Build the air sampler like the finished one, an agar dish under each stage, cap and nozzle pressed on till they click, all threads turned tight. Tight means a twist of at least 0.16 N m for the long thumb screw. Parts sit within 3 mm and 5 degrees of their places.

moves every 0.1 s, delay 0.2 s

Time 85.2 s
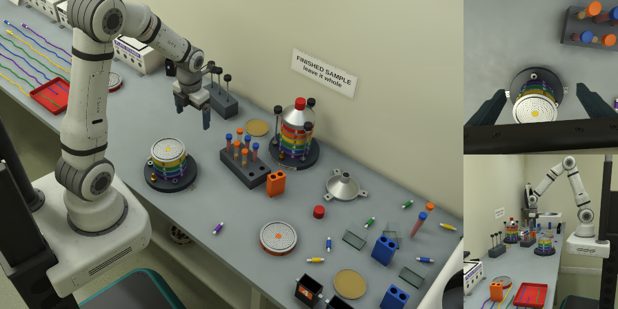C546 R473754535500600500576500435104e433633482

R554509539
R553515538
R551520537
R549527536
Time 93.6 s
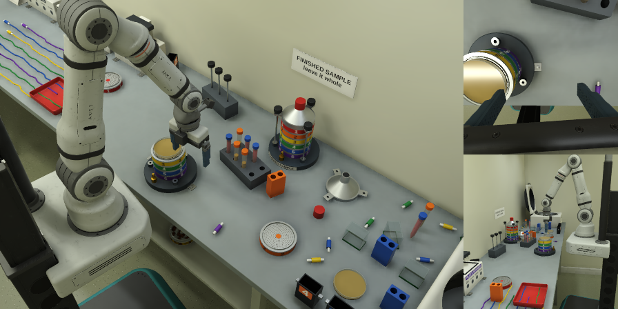C546 R472763495500600500582501443110e430628464

R552510455499493499500
R552511456499493499500
R552513455499494499500
R551514455499494499500
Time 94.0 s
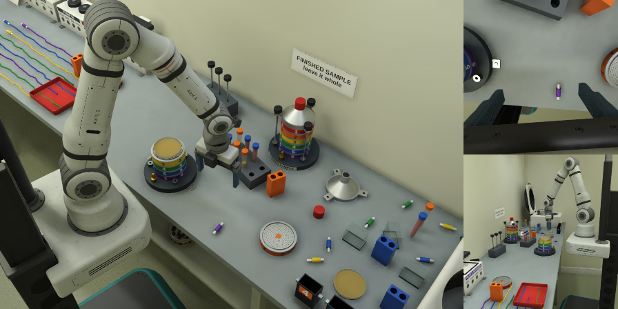C546 R493767477500600501587501451110e444632460

R551516455499494500500
R551518456499494500500
R548520459499494499500
R542523463500494499500
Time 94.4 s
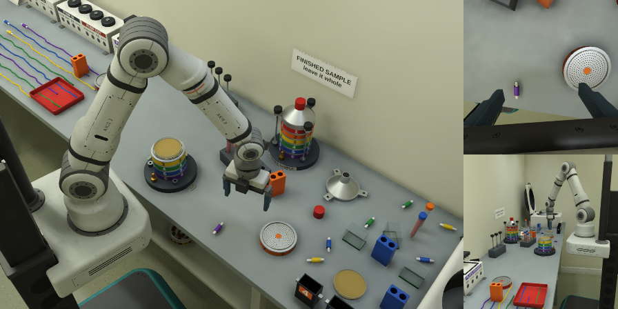C546 R514773459499600500591501459110e461640453

R532523472500496499500
R521522482499498499500
R511515492499499499500
R504507497
